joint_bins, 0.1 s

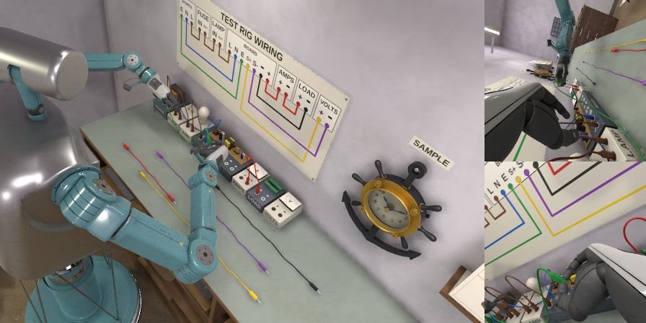R joints 48 45 -61 107 8 -22 129, 563 -69 167, 24 92 -31, 97 -26 0, 1, tips 18 35 106, 19 57 108, 7 45 64. L joints 65 49 -60 90 116 -46 -87, 569 152 169, 48 -34 -81, 12 94 -33, 13, tips 15 -27 124, 15 -67 126, 6 -43 73. Torso joints 297. Base. Camera -82 -793 1136, 52 44 -73, 74 -65 13

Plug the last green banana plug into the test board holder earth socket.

128 128 128 128 128 128 128 0 128 128 128 128 128 128 128 128 128 127 121 129 131 127 133 133 33 128 128 128 128 128 128 128 128 128 128 128 128 128
